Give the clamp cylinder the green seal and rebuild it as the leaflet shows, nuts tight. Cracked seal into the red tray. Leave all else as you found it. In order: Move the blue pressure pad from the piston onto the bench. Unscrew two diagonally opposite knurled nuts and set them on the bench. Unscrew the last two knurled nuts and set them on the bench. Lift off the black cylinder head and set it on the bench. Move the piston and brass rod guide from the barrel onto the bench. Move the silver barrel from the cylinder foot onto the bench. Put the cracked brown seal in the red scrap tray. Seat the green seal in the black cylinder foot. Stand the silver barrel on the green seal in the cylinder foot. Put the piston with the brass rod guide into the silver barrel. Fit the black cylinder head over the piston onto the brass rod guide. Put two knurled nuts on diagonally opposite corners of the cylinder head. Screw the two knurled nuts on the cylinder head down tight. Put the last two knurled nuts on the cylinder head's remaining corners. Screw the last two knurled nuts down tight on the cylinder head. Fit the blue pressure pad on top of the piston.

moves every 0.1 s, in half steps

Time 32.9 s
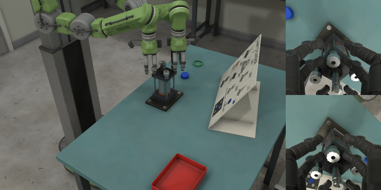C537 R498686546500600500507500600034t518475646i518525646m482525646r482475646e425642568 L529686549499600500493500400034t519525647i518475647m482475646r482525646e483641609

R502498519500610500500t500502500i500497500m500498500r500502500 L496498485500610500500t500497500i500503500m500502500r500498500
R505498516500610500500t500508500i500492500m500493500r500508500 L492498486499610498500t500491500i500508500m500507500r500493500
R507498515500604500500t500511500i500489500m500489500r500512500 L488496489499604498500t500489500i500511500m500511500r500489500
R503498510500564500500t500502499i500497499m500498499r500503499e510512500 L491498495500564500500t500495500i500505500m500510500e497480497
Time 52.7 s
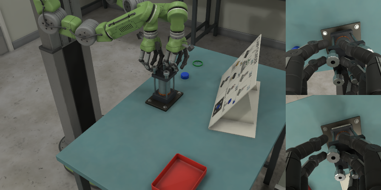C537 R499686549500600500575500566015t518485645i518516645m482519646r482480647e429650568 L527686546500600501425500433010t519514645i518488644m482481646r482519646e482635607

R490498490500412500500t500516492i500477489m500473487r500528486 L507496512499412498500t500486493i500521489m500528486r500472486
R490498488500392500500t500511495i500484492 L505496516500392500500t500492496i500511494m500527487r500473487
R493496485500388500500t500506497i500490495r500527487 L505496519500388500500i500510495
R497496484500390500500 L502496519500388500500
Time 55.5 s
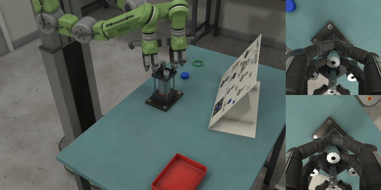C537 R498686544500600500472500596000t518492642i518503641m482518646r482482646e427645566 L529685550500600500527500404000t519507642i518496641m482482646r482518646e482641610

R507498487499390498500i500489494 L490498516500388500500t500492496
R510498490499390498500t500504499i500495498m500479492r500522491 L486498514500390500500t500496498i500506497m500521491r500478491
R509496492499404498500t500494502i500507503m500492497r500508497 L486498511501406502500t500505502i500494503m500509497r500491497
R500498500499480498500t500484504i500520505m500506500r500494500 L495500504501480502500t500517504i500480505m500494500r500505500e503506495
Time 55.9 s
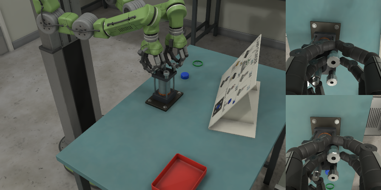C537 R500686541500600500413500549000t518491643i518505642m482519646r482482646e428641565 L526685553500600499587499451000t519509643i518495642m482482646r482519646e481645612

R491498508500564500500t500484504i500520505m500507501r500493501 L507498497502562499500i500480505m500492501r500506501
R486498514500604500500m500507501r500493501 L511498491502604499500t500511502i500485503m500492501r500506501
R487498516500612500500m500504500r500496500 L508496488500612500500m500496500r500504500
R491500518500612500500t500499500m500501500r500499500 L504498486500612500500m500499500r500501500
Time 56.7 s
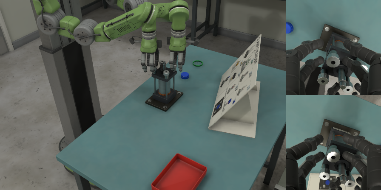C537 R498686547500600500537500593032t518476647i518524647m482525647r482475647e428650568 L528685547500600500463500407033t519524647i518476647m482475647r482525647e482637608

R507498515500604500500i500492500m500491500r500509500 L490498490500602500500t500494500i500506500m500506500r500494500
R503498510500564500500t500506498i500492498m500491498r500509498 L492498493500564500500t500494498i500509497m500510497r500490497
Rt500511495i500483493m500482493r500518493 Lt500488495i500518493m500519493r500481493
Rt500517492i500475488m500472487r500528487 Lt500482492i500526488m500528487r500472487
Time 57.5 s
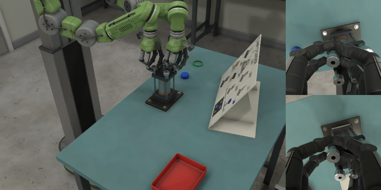C537 R499686549500600500576500565000t518493642i518504641m482518646r482482646e430651568 L527686546500600500424500435000t519507642i518496641m482482646r482518646e482635607

Lr500472487
hold
R496496501
hold
hold
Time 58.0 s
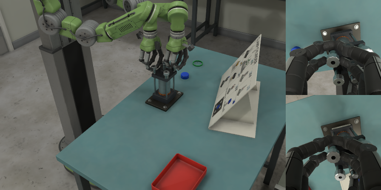C537 R499685549500600500575500566000t518493643i518504641m482518646r482482646e429651568 L527686546499600500424500435000t519507642i518496641m482482646r482518646e482635607

hold
R493498495500454500500 L503498507500454500500
R490498490500410500500 L506498513500408500500
R490498488500392500500 L505496516500392500500
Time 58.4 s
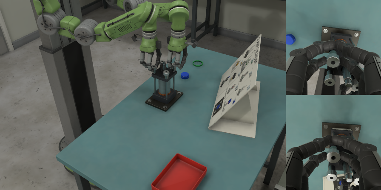C537 R498686547500600500542500591000t518493643i518504641m482518646r482482646e428649568 L528686547499600500458499409000t519507642i518496641m482482646r482518646e482636608

R493498485500390500500 L502498519502390499500
R497498484499390498500 L499498518502390499500
R499498486499390498500 L497498518500390500500
R504498486500390500500 L494498518500390500500
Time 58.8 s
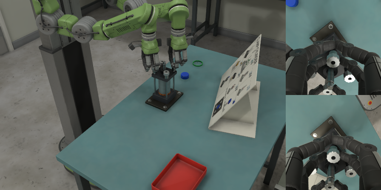C537 R498686544500600500462500593000t518493643i518504641m482518646r482482646e427646567 L528685550500600500538500407000t519507642i518496641m482482646r482518646e482641610

R507498487500390500500 L489498519500390500500
R510498490499390498500 L487498516500390500500
R509496492499396498500 L484498513500396500500
R506492498500436500500 L488494507501436502500
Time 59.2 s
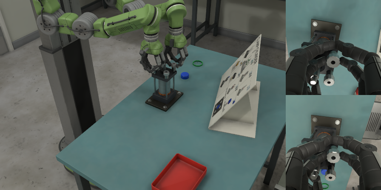C537 R500685541500600500409500541000t518493643i518504641m482518646r482482646e428641565 L526685553501600499591499459000t519507642i518496641m482482646r482518646e481646612

R500488500500476500500 L495488504501476502500
R498490501
Re493462501 L497494503
Re493464501
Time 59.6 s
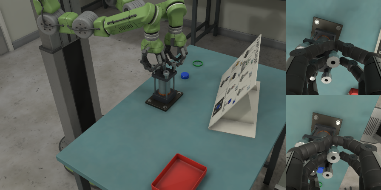C537 R500684541500600500407500537000t518493643i518504641m482518646r482482646e429639565 L526684553500600500593500463000t519507642i518496641m482482646r482518646e481645612

Re493464501
hold
hold
hold
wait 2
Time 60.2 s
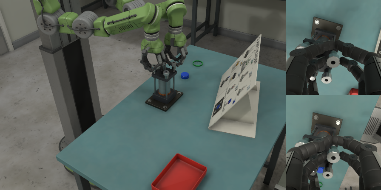C537 R500684541500600500407500538000t518493643i518504641m482518646r482482646e429639565 L526684553500600500593500463000t519507642i518496641m482482646r482518646e481645611

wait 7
R497490503 L497490503
R497482503 L497482503
R496474501 L495470507
R489470499 L493466516
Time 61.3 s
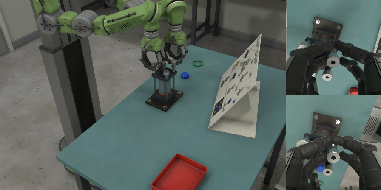C537 R500681541500600500407500538000t518493643i518504641m482518646r482482646e429637565 L526681553500600500593500463000t519507642i518496641m482482646r482518646e481643612

R465478492 L482476545
R441496484 L471494572
R429526482 L464518586
R432554483 L464540586
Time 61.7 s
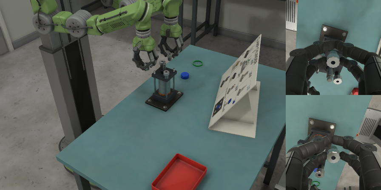C537 R490681538501600500407500538000t518493643i518504641m482518646r482482646e420639566 L521679566500600499593499463000t519507642i518496641m482482646r482518646e475645622

R448576486 L470564575
R462588487 L476582560
R471594490 L482594548
R475594492 L486598540
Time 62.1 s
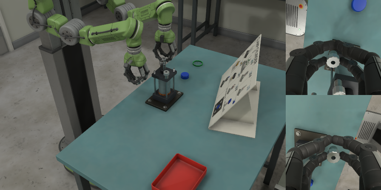C537 R481699535500600501407500537000t518493643i518504641m482518646r482482646e412650567 L516695580500600500593500463000t519507642i518496641m482482646r482518646e467659634

R475590494 L484596538
R473584496 L483592537
R478570498 L485580533
R483556498 L489566524
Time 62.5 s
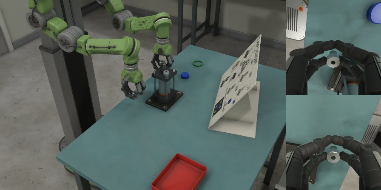C537 R476717534499600501407499538000t518493643i518504641m482518646r482482646e408658568 L513715587500600500593500463000t519507642i518496641m482482646r482518646e461670641

R492540499 L491548515
R494532499 L496536508
R497524500 L498528504
R498520501 L500522503
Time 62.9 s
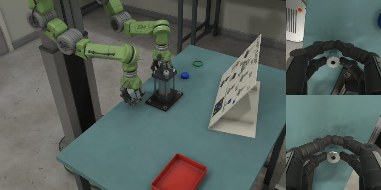C537 R475724534500600501407499537000t518493643i518504641m482518646r482482646e407661569 L512723589500600500593500463000t519507642i518496641m482482646r482518646e459673644

R498510501 L497512503
hold
R498498501
hold
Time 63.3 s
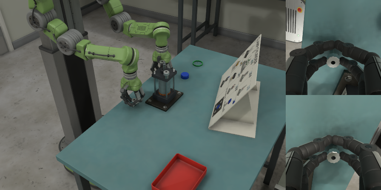C537 R475726534500600500407500538000t518493643i518504641m482518646r482482646e407661569 L512726589500600500593500463000t519507642i518496641m482482646r482518646e459674644

hold
L500498500
L502498499
R500500500 L502500499
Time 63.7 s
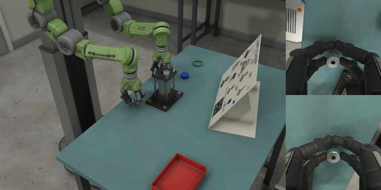C537 R475726534500600500407500538000t518493643i518504641m482518646r482482646e407661569 L512726589500600500593500463000t519507642i518496641m482482646r482518646e459674644

hold
hold
hold
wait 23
R498498501t500508496m500473487r500528487 L498498501t500492496m500527487
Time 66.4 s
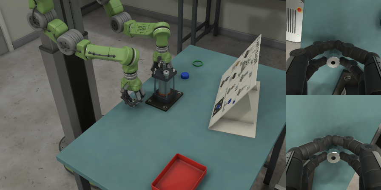C537 R475726533500600500407500538000t518493643i518504641m482518646r482482646e407661569 L513726589500600500593500463000t519507642i518496641m482482646r482518646e459674644

R498496501t500502499i500496498m500481492r500520492 L498496501t500499499i500503498m500519492r500480492
Rt500489502i500512503m500497498r500504498 Lt500511502i500488503m500503498r500497498
R498494501t500481503i500523505m500508500r500492500 L498496501t500519504i500477505m500492500r500508500
R498484501t500482503i500522505m500510500r500490500 L498486501t500517504i500478506m500490501r500510501
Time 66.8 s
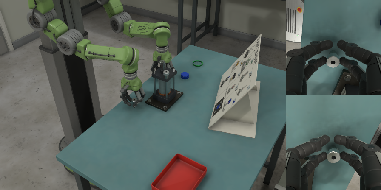C537 R475726533500600500407500538015t518482645i518513644m482520646r482480646e407661569 L513726589500600500593500463015t519518645i518486644m482480646r482520646e459674644

R498470501t500490502m500510501r500490501 L497472500t500510502i500486503m500490501r500510501
R501452502i500506501m500505501r500495501 L499456498m500495501r500505501
R506438501500504500500m500501500r500499500 L499442496500502500500m500499500r500501500
R517426502500510500500m500499500 L500430490500510500500m500501500
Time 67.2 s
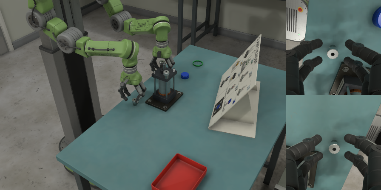C537 R476716533500600500408500539038t518472647i518527646m482529647r482471647e407658569 L513717588500600500593500462039t519528647i518473647m482471647r482529647e460671643

R527416502500518500500 L501422482500518500500
R536408500500522500500 L501414476501522502500
R540404499500524500500 L502408470501524502500
R544404501501524502500 L502406468500526500500
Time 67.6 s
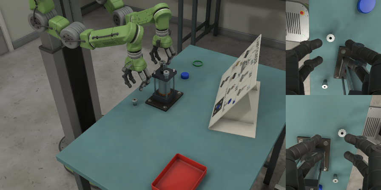C537 R483698533501600500415501552039t518472647i518528647m482528647r482472646e414650566 L513699583500600500586500449039t519528647i518473647m482472647r482528647e464662637

R551408503501526502500 L501406463500528500500
R564420503500526500500 L504414453500528500500
R575434501500526500500 L506426441500528500500
R584456499500526500500 L506448431500526500500
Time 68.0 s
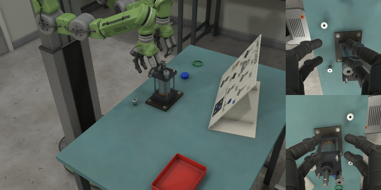C537 R497681533500600500426500567039t518472647i518528647m482528647r482472646e428639562 L514681573500600500573500432039t519528647i518473647m482472647r482528647e469647629

R581476499499522498500 L505472432500522500500
R562498501499516498500 L503498449500516500500
R538514500500510497500 L500516472499508498500
R515526503 L497526490
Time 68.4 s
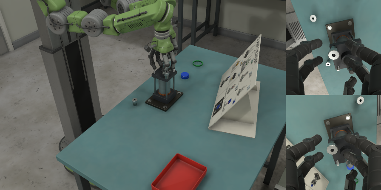C537 R511679533499600500435499576039t518472647i518528647m482528647r482472646e441635559 L515680561500600501564501424039t519528647i518473647m482472647r482528647e472643620

R501530504 L494528499497500500500
R495530504499500498500 L497528503
R496528501 L500526503
R500518500
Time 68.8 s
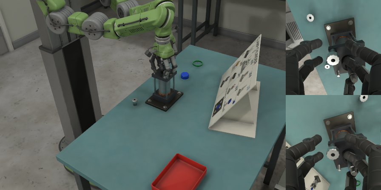C537 R511685533500600500436500577039t518472647i518528647m482528647r482472646e441639559 L515686561500600500564500424039t519528647i518473647m482472647r482528647e472649620

L498506501
hold
hold
hold
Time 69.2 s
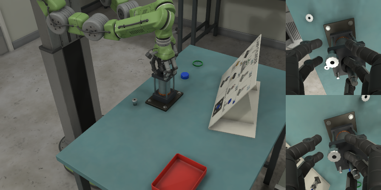C537 R512687533500600500436500576039t518472647i518528647m482528647r482472646e441640559 L515687561500600500564500424039t519528647i518473647m482472647r482528647e472649620

hold
R496498501 L497498503
R496498501 L498498504
hold
